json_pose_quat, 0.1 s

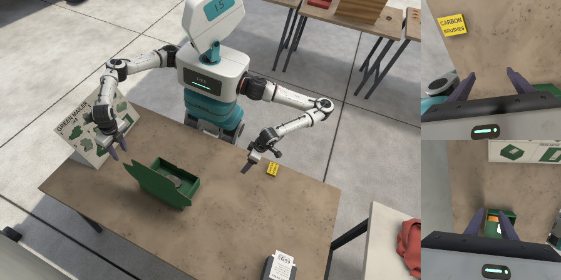R 591 -163 261, 0 0 -100, -100 2 0, 45. L 271 335 123, 3 -21 -98, 100 6 1, 93. Base. Camera 981 451 1220, -55 -25 -80, -47 88 4
{"right": {"position": [0.591, -0.163, 0.261], "rotation": [0.001, -0.699, 0.715, 0.002], "gripper": 0.045}, "left": {"position": [0.271, 0.335, 0.123], "rotation": [0.082, 0.680, 0.725, -0.068], "gripper": 0.093}, "base": [0.000, 0.000, 0.000]}

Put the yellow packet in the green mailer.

{"right": {"rotation": [0.001, -0.699, 0.715, 0.001]}, "left": {"position": [0.234, 0.383, 0.110], "rotation": [0.084, 0.677, 0.728, -0.073]}}
